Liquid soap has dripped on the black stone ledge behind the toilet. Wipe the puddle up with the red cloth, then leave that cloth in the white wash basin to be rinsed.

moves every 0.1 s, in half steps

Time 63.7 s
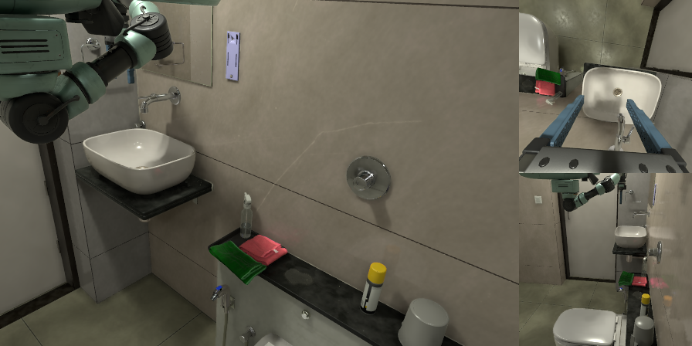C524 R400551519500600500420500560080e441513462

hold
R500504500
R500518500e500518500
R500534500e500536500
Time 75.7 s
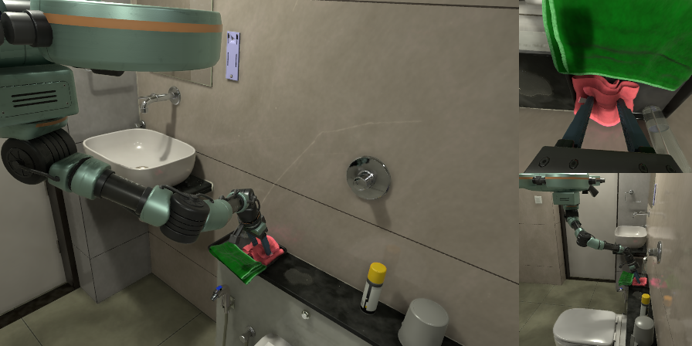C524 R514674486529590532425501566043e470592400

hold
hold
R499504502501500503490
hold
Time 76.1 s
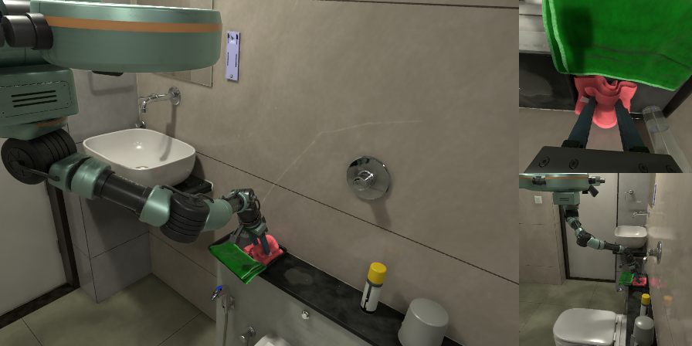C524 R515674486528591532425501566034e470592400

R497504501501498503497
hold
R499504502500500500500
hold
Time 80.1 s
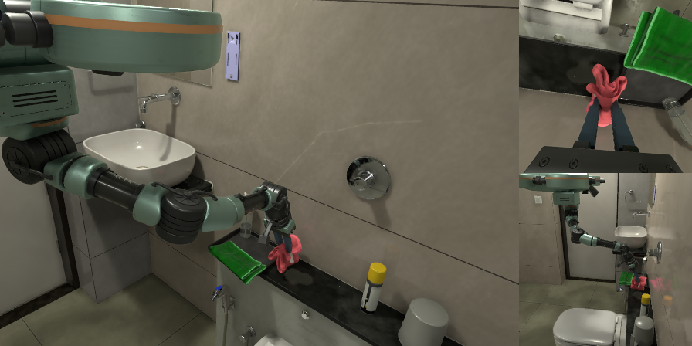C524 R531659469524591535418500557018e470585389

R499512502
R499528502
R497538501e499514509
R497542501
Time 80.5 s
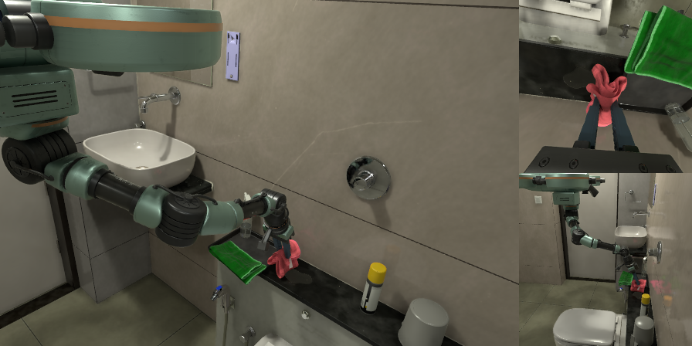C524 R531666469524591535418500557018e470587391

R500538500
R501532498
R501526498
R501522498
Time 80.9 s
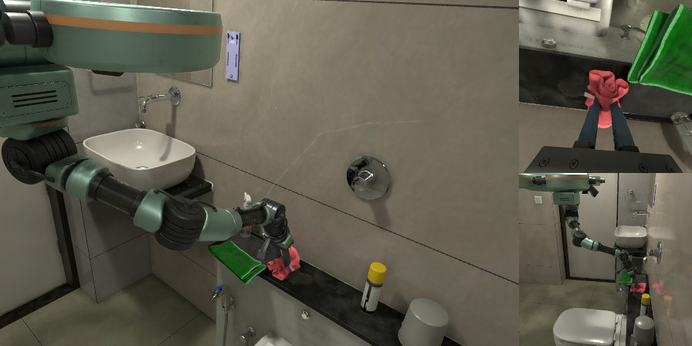C524 R531671469524591535418500557018e469591392

R501516498
R505510496
R506506494
R505506492
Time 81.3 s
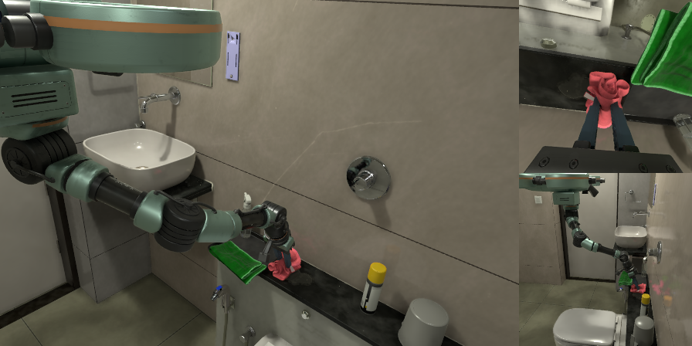C524 R532673469524590535418500557018e469592393

R506504490
R508504491
R508506491
R507504493
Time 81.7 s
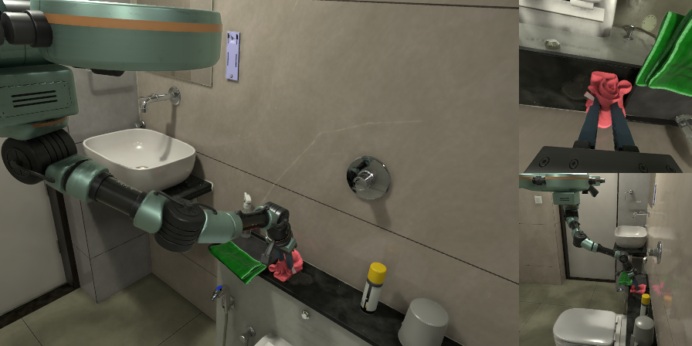C524 R533673468524590535418500557018e469592393

R508504491
R508504491
R508504491
R508504491
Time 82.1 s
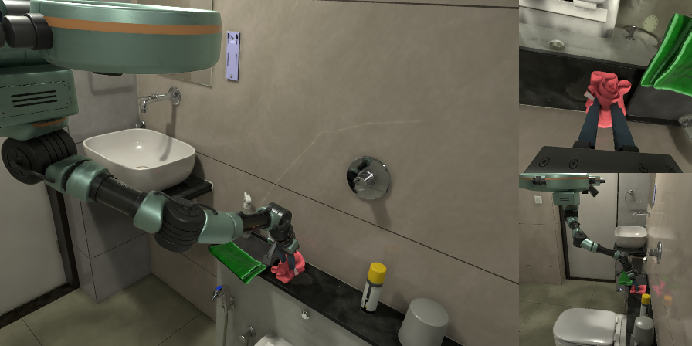C524 R535673466524590535418500557018e469592393

R507504493
R507504493
R508506491
R508506491
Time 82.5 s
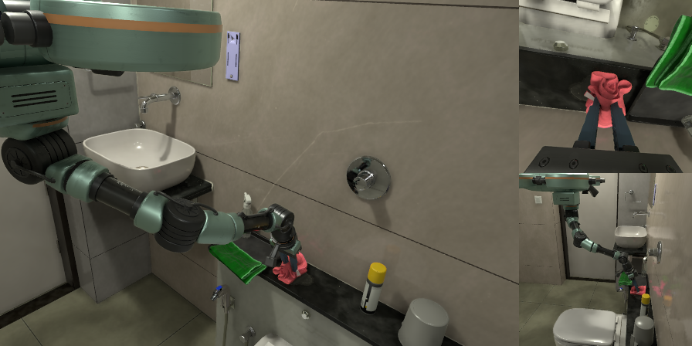C524 R536673465524590535418500557018e469593394

R507504493
R507504493
R508504491
R508504491
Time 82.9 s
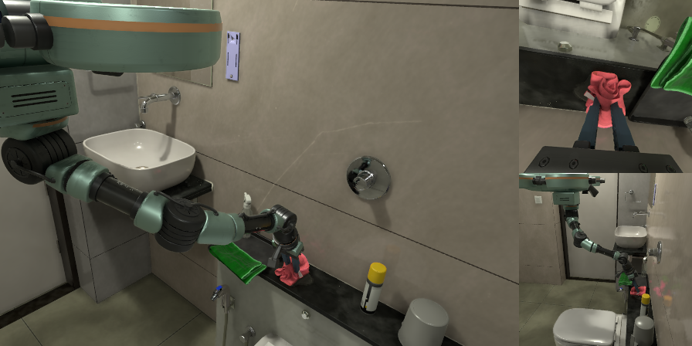C524 R538673463524590535418500557018e469593394

R507504493
R507504493
R507506493
R507506493
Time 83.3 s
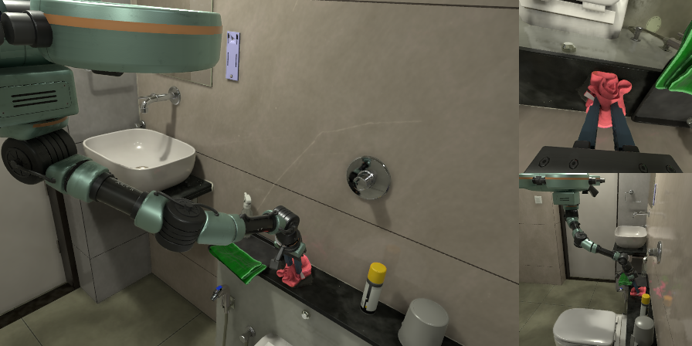C524 R539673462524590535418500557018e469593394

R507504493
R508504491
R508504491
R507504493
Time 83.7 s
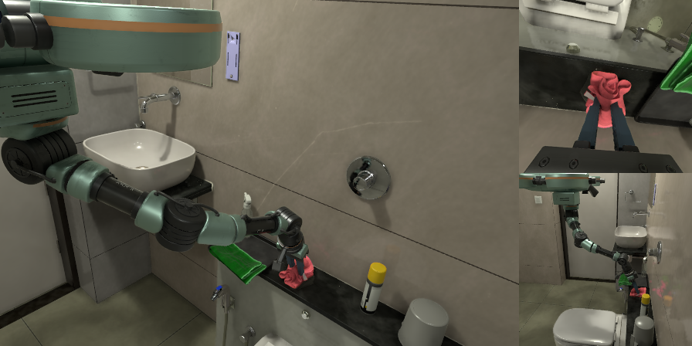C524 R541673461524590535418500557018e469593395

R507504493e502494504
R507504493
R507504493
R507506493
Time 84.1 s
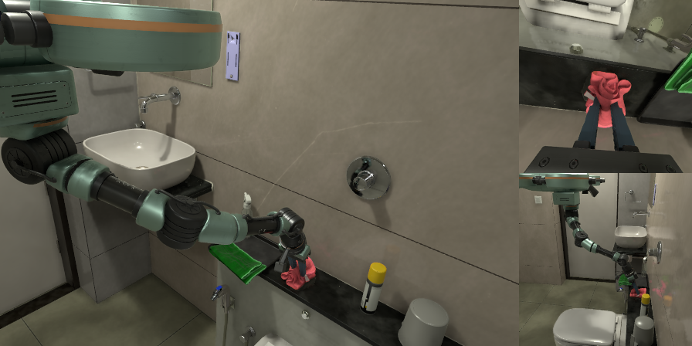C524 R542673460524591535418500557018e469592395

R508504491
R507504493
R506504494
hold
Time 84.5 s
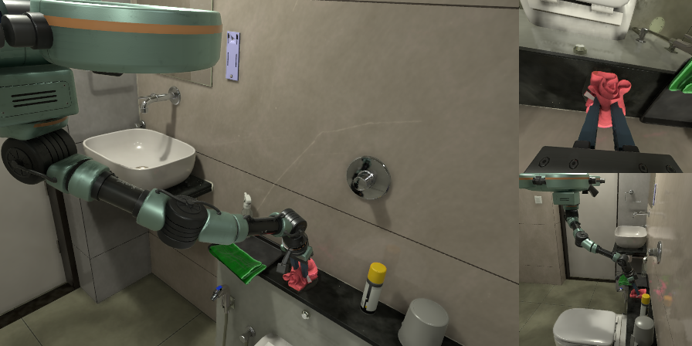C524 R544673459524591535418500557018e469592396

hold
hold
hold
hold
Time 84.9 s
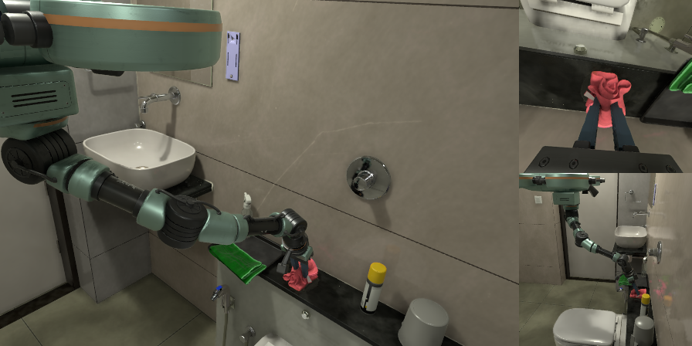C524 R544673459524591535418500557018e469592396

hold
hold
hold
hold
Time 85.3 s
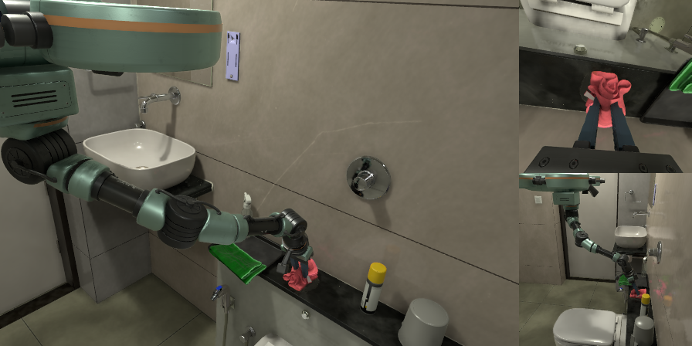C524 R544673459524591535418500557018e469592396

R502504497498500499500
R506504494
R507504493
R507506493498500499500
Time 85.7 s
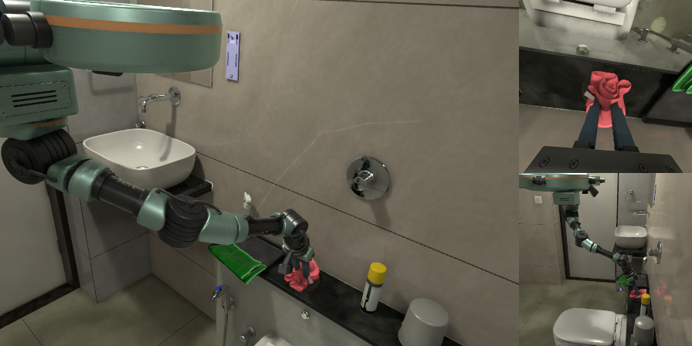C524 R545673458525590535418500557018e469592396

R507506493
R507504493
R505504492498500499500
R504504493
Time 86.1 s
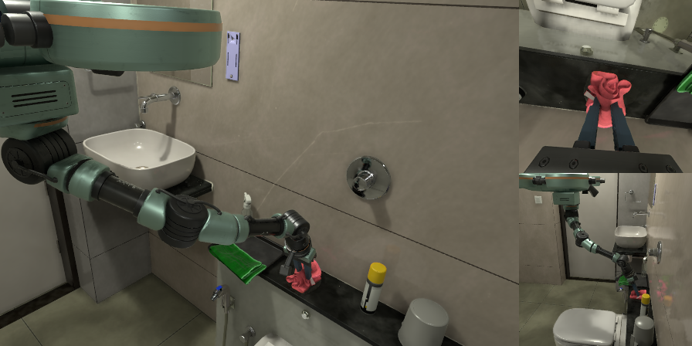C524 R546673457526590534418501558018e469592397

R507504493498498499500
R507506493
R507506493498500499500
R507504493
